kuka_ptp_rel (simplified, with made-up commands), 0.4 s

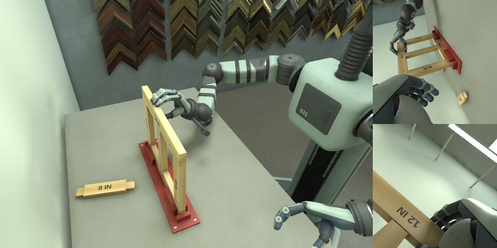R joints 82 36 77 96 -66 27 -129, 644 -90 242, 96 26 0, -1 3 100, 34, tips 13 16 104, 17 62 105, 3 63 105, -11 62 102. L joints 160 16 -43 126 -65 3 -117, 491 306 144, 79 15 -59, -27 95 -12, 57, tips 12 -4 104, 18 -74 106, 3 -74 105, -11 -75 102. Torso joints 572. Base. Camera 791 438 637, -31 -71 -63, -92 39 1

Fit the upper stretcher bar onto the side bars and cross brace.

R: PTP_REL {A1 -0.35, A2 -0.14, A3 -0.26, A4 -0.37, A5 -0.39, A6 -0.31, A7 0.06}
R: GRIP(20.1)
R: SET_thumb({thumb_x -2.1, thumb_y -21.4, thumb_z 7.4})
R: SET_index({index_x 0.5, index_y 13.0, index_z 3.3})
R: SET_middle({middle_x -0.8, middle_y 6.7, middle_z 1.6})
R: SET_ring({ring_x 0.0, ring_y 4.0, ring_z 0.8})
L: PTP_REL {A1 -0.10, A2 -0.01, A3 0.10, A4 -0.14, A5 0.05, A6 0.03, A7 0.13}
L: GRIP(57.8)
